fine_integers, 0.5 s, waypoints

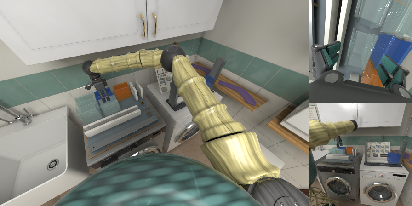R 736 282 1044, 0 0 -100, 92 38 0, 105. Base. Head -8 48. Camera 128 -11 1592, 66 -9 -75, -14 -99 0
73591,28245,104355,-17446,-26121,34,10497,0,0,0,-1410,8412

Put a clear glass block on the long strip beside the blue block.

73725,27703,104072,-17448,-26126,31,10499,0,0,-1,-1410,8400
